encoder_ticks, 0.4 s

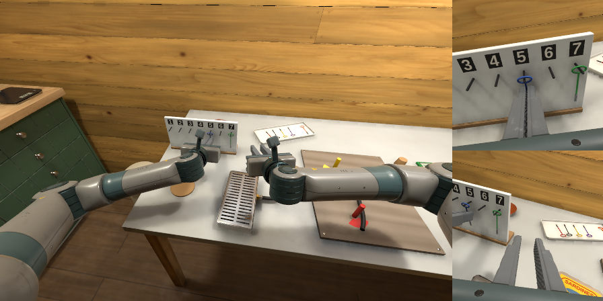R joints 75 29 -94 128 4 -85 -92, 660 -27 136, 90 22 -38, 24 -97 0, 22. L joints 52 37 -69 116 -5 -74 -106, 746 162 89, 94 -2 -34, -2 -100 0, 1. Torso joints 639. Base. Camera 139 12 573, 75 10 -66, 14 -99 0
2896,2382,983,3501,2099,1077,1006,22,2640,2468,1265,3364,1993,1202,844,1,639,0,0,2048

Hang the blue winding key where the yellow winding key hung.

2896,2382,983,3501,2099,1077,1006,22,2642,2465,1265,3351,1995,1212,844,0,639,0,0,2048
